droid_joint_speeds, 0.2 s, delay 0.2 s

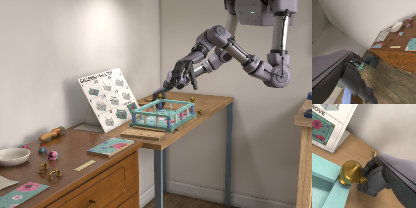R joints -7 26 65 -8 -36 63, 367 -569 25, 0 0 -100, 64 -76 0, 19, tips 15 29 124, 22 63 125, 5 62 125, -11 40 61, -27 38 56. L joints 0 8 130 155 87 -164, 466 288 316, 12 34 -93, -88 -40 -26, 96, tips 15 12 123, 26 -105 124, 5 -106 125, -16 -106 122, -40 -102 103. Torso joints 667. Base. Camera 910 1766 604, -21 -95 -23, -98 22 -1

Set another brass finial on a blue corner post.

[-0.09, 0.08, 0.21, 0.13, -0.08, -0.11, 0.95, -0.003, 0.004, -0.006, 0.000, 0.000, 0.000, 0.000, 0.000, 0.000, 0.000, 0.000, 0.000, 0.000, 0.005, -0.006, 0.00, -0.01, 0.00, -0.01, 0.00, 0.00, 0.00, 0.000, 0.000, 0.000, 0.000, 0.000, 0.000, 0.000, 0.000, 0.000, 0.000, 0.000, 0.000, 0.000, 0.000, 0.000, 0.000, 0.000, 0.000, 0.00]
